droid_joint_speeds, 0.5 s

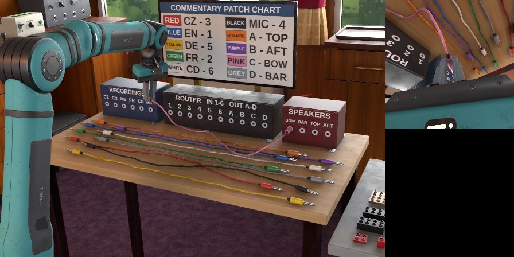R joints -21 10 89 12 74 -61, 726 302 135, 4 23 -97, -98 19 0, 13. Camera -293 -977 648, 64 68 -36, 71 -70 -5

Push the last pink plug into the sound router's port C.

[0.31, -0.03, 0.07, -0.03, -0.09, 0.31, 1.00]
